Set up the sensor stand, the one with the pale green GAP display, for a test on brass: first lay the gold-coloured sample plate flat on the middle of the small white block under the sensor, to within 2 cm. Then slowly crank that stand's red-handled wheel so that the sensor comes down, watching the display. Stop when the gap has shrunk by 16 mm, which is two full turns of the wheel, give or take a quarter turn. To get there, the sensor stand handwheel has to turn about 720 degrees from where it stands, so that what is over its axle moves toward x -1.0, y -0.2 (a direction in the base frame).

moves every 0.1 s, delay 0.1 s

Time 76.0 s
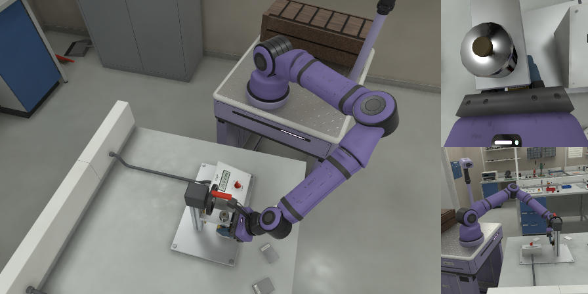C552 R503728351423561522527500596039e610646399

hold
hold
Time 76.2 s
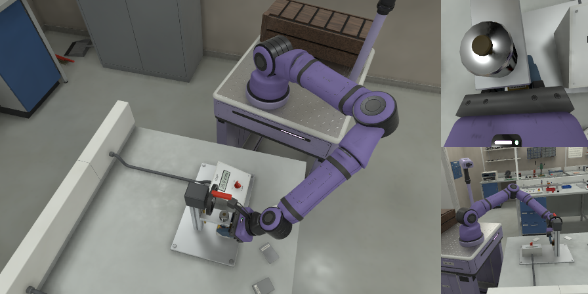C552 R503728351423560522527500596039e610646399

R500500501500500499516
hold
hold
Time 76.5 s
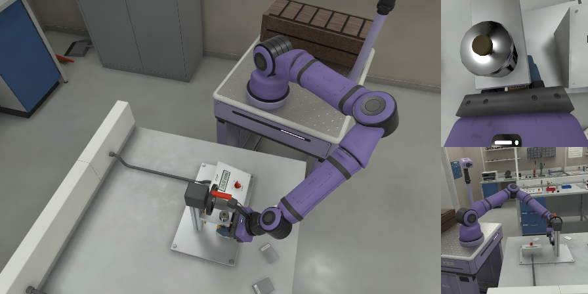C552 R503728351424561522527500596054e610646399

hold
hold
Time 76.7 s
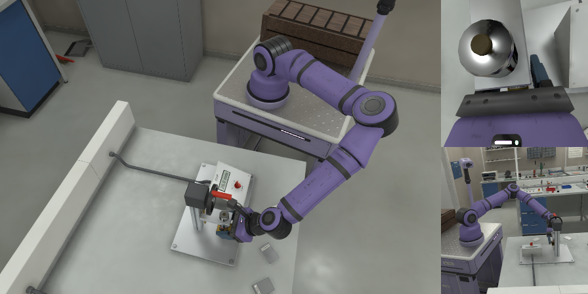C552 R503728351424561522527500596055e610646399

hold
R511497498
R523494494
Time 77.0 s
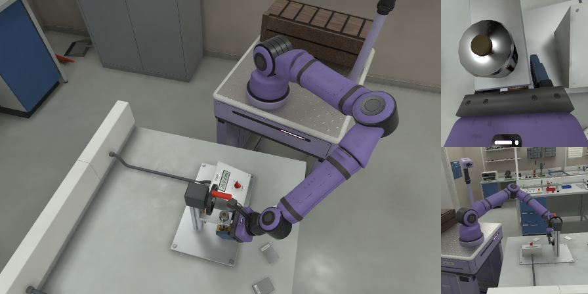C552 R503728351424561522527500596055e611646399

R531489492
R531483492499500498500
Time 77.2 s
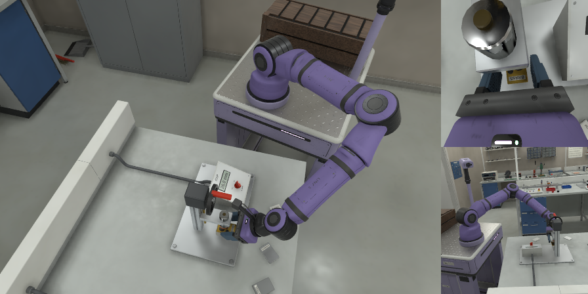C552 R510727349424561522527500596055e614645402

R523471494498500495500
R513459498498500493500
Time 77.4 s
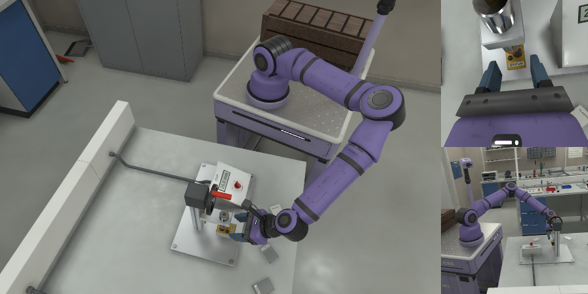C552 R516722347425563521527500596055e615638404

R504452501498501492500
R499451501497501491500
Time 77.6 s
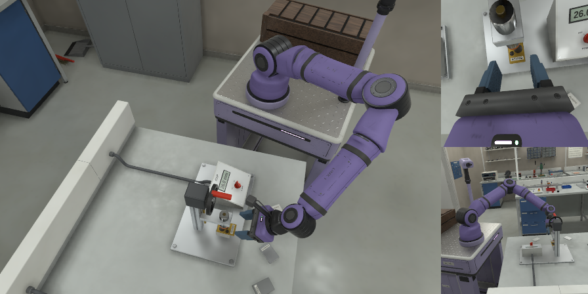C552 R518715347428566520527500596055e615633406

R496450502497500490500
R496450502498500491500
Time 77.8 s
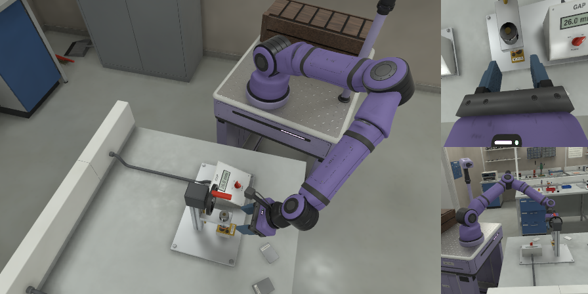C552 R518704346433571519527500596055e611622408

R494451503498500492500e481460515
R490454504498500492500e480464514
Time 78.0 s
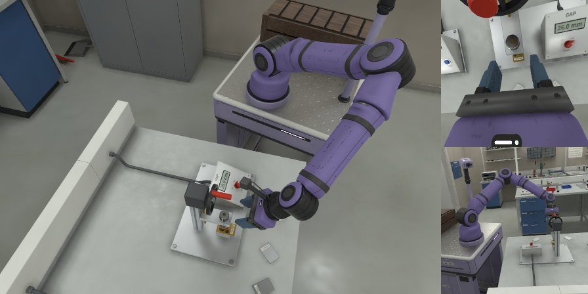C552 R517693347438576518527500596055e607611412

R485465506498500494500
R479474507498500496500
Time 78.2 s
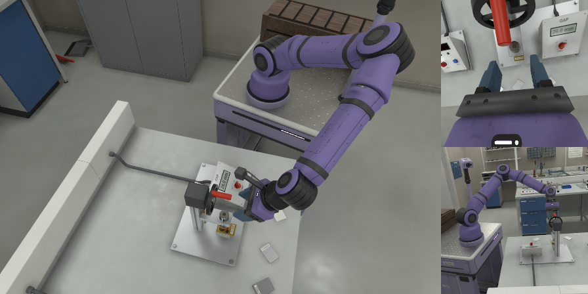C552 R515683347443580516527500596055e603603415

R477483508
R476488508500501499500
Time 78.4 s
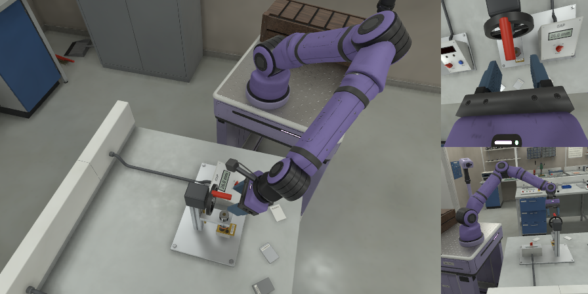C552 R510676349446583515527500596055e597596417

R482493506
R490496504500500500500
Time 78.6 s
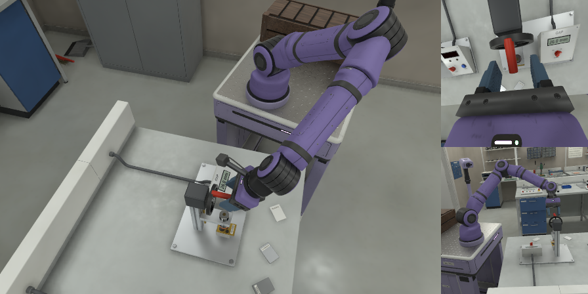C552 R504675350446583516528500596055e594595417

R496498502
hold
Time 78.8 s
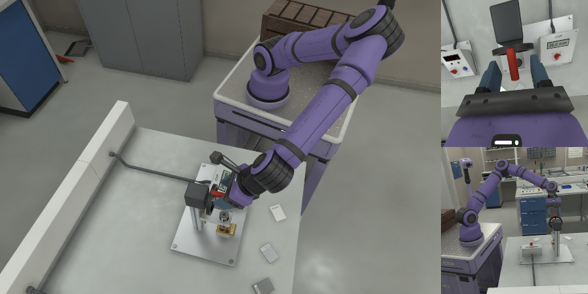C552 R503674351446583516528500596055e593595417

hold
hold
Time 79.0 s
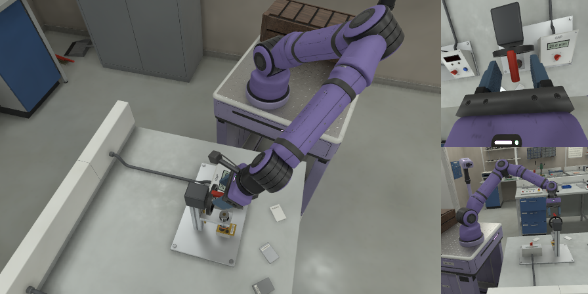C552 R503674351446583516528500596055e593595416

R501498500500499500460
R501497499
R501497499500499500500
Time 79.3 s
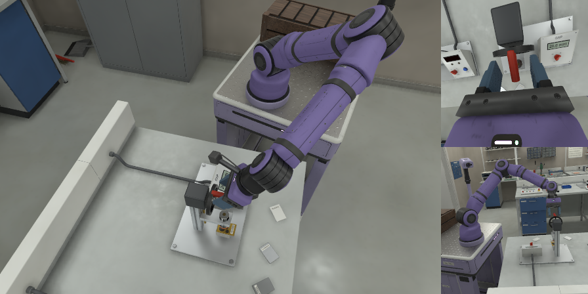C552 R503674350446583515527500596033e593595417

hold
R501499501500500500497
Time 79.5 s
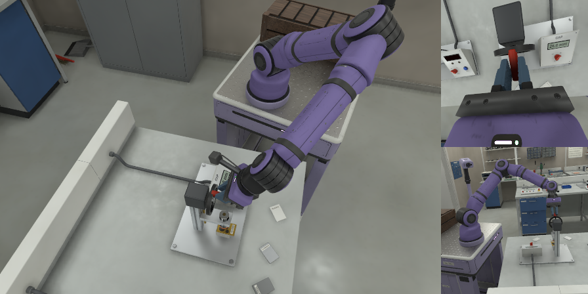C552 R503674350446583515526500596016e593595417

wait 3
R502499505
R503499510
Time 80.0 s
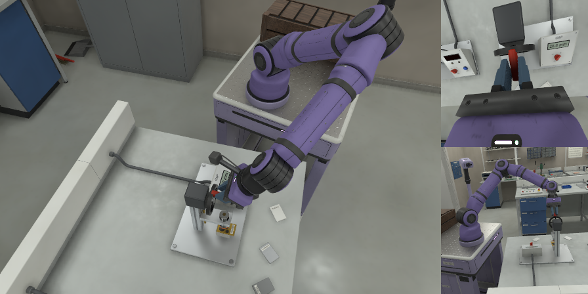C552 R503674350446583515526500596016e593595417

R505502516
R506506520
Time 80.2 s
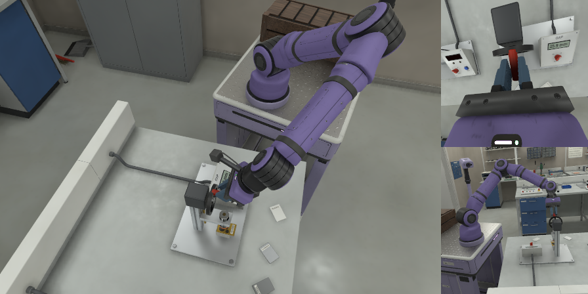C552 R504674353445583513526502596016e595593419

R506512519502500499496
R505518518503500499508
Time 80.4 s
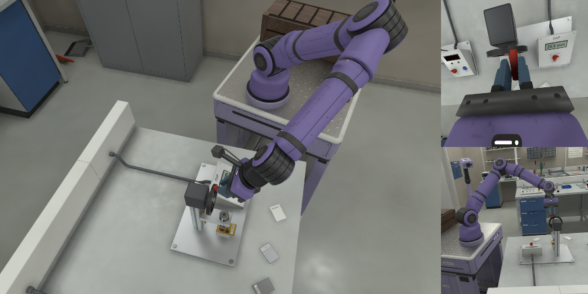C552 R504675355445583513526502596016e595593420

R504522513
R502525508
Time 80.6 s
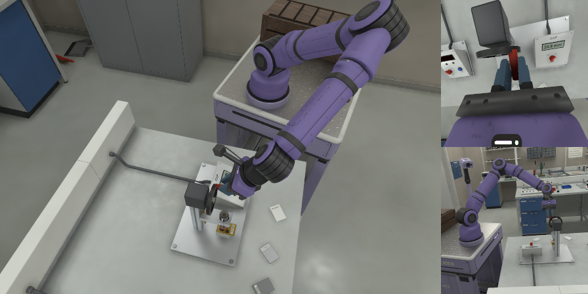C552 R505680359446583514526501596016e597594420

R501524502
R500525498
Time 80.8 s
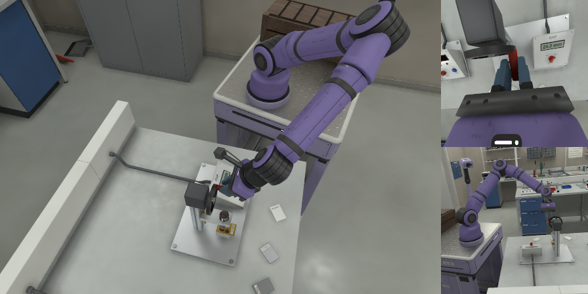C552 R505685359446583515526500596016e597596418

R498523493
R497521490
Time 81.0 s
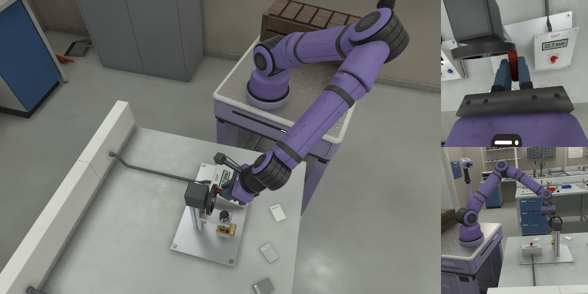C552 R505690358446583515526500596016e597599415

R496517486
R496514483
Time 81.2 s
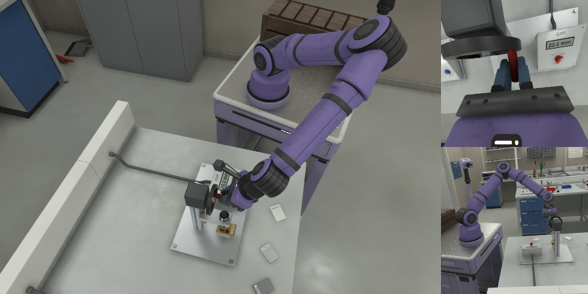C552 R505693356446583515526500596016e596600414

R495508481
R495503481
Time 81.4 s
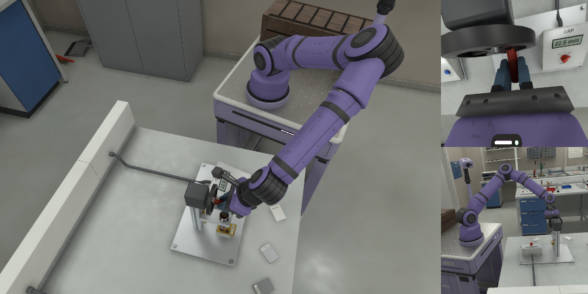C552 R504696352446583515526500596016e595604411

R495498481
R495492482
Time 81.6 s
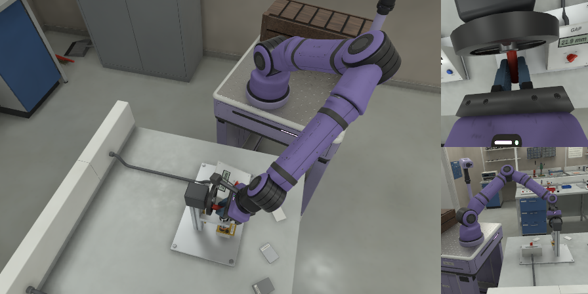C552 R503697348446583515526500596016e594606408

R495486484
R496481487500500500500
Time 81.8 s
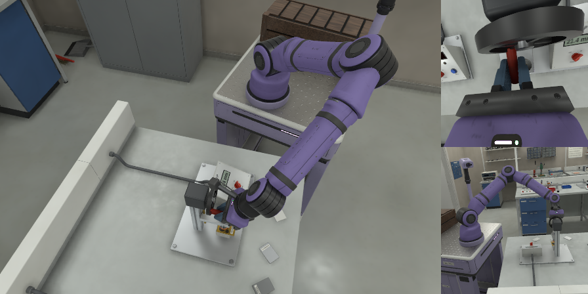C552 R501695343446583515526500596016e591608406

R497478491
R498475494
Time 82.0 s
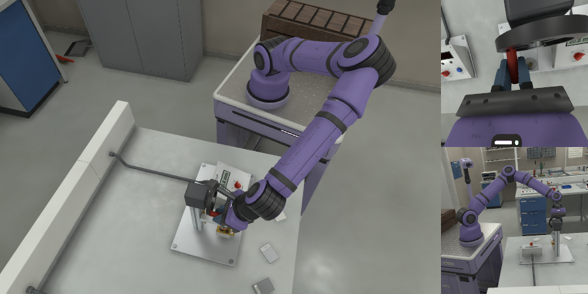C552 R501691341446583515526500596016e590607406

R499474499
R501473503
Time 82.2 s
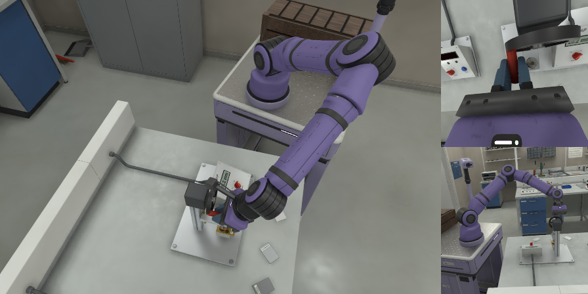C552 R501687341446583515526500596016e590606406

R502474508
R503475511
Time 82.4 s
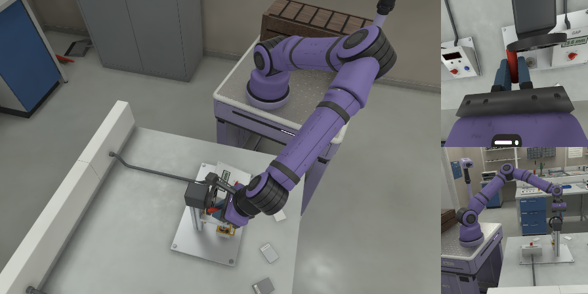C552 R501681342446583515526500596016e590602410

R504478514
R504480517
